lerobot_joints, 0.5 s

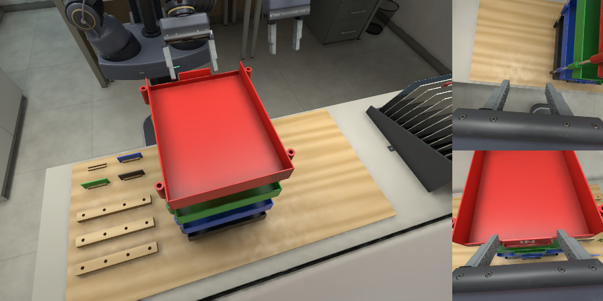R joints -83 51 -60 87 -1 35 38, 533 82 351, 71 0 -71, 0 -100 0, 96. L joints 5 7 -2 91 -18 55 -4, 505 343 352, 42 0 -91, 1 -100 0, 60. Torso joints 587. Base. Camera 1012 9 749, -50 17 -85, 29 96 3
{"right_j1.pos": -82.9, "right_j2.pos": 50.8, "right_j3.pos": -59.7, "right_j4.pos": 87.0, "right_j5.pos": -1.0, "right_j6.pos": 35.5, "right_j7.pos": 38.2, "right_grip.pos": 87, "left_j1.pos": 4.9, "left_j2.pos": 7.3, "left_j3.pos": -2.3, "left_j4.pos": 91.0, "left_j5.pos": -18.2, "left_j6.pos": 54.8, "left_j7.pos": -4.3, "left_grip.pos": 54, "t1.pos": 586.7, "forward.pos": 0.0, "left.pos": 0.0, "turn_left.pos": 0.0}

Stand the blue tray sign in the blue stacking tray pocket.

{"right_j1.pos": -89.6, "right_j2.pos": 47.8, "right_j3.pos": -63.1, "right_j4.pos": 93.7, "right_j5.pos": -2.7, "right_j6.pos": 34.8, "right_j7.pos": 40.0, "right_grip.pos": 87, "left_j1.pos": 4.9, "left_j2.pos": 7.3, "left_j3.pos": -2.3, "left_j4.pos": 91.0, "left_j5.pos": -18.2, "left_j6.pos": 54.8, "left_j7.pos": -4.2, "left_grip.pos": 54, "t1.pos": 586.7, "forward.pos": 0.2, "left.pos": 0.1, "turn_left.pos": 0.0}
